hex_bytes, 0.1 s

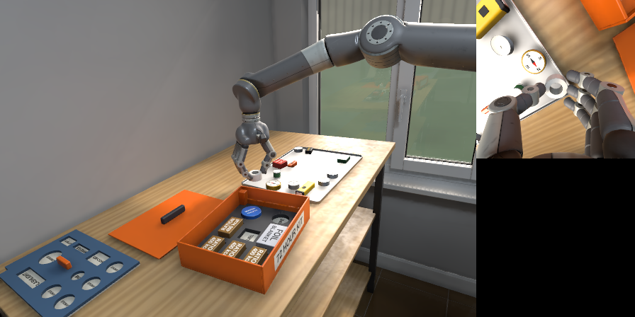R 21 419 988, 0 100 0, -97 0 -26, 39, tips 0 -31 175, 30 28 178, 0 31 178, -30 29 178. Base. Camera 484, -3 35 94, 100 9 0

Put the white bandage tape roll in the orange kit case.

90380479F80A802880D778007E380D800800800800800800800800800800800800
